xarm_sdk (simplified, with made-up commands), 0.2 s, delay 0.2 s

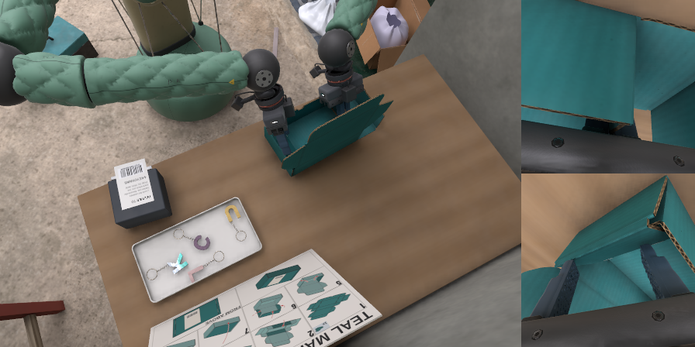R 876 -90 70, 51 5 -86, -73 55 -41, 67. L 907 105 18, 56 -6 -83, 11 99 0, 3. Base. Camera 1122 -373 849, -25 21 -94, 59 81 2
right.set_servo_cartesian([876.0, -89.6, 70.3, -154.6, 18.4, -118.3])
right.set_gripper_position(516)
left.set_servo_cartesian([906.8, 104.6, 18.2, 179.9, 34.1, 173.7])
left.set_gripper_position(20)
base.move(0.0, 0.0, 0.0)

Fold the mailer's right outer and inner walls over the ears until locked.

right.set_servo_cartesian([880.0, -88.0, 46.5, -155.9, 17.4, -118.0])
right.set_gripper_position(508)
left.set_servo_cartesian([907.1, 105.6, 7.1, 180.0, 33.1, 173.5])
left.set_gripper_position(1)
base.move(-0.1, -0.1, 0.0)
